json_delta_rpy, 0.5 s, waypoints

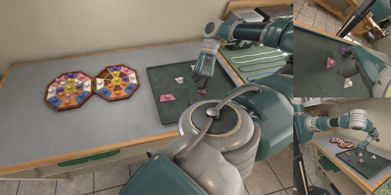R 187 -511 864, 1 0 -100, -49 87 0, 37, tips 15 21 125, 24 72 126, 6 73 126, -10 40 66, -21 40 59. Base. Head -46 57. Camera 99 -56 1344, 38 -39 -84, -72 -69 0

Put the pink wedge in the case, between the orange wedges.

{"arm": {"position": {"x": -21.5, "y": -9.6, "z": -4.2}, "rotation": {"roll": -0.1, "pitch": 0.1, "yaw": 4.0}, "thumb": {"thumb_x": 0.1, "thumb_y": 0.1, "thumb_z": 0.0}, "index": {"index_x": 0.0, "index_y": 0.7, "index_z": 0.0}, "middle": {"middle_x": 0.0, "middle_y": 0.1, "middle_z": 0.0}, "ring": {"ring_x": 0.0, "ring_y": 0.0, "ring_z": 0.2}, "little": {"little_x": 0.2, "little_y": -0.1, "little_z": -0.1}}, "base": {"forward": 0.0, "left": -0.1, "turn_left": 0.0}, "head": {"pan": 0.1, "tilt": 0.0}}
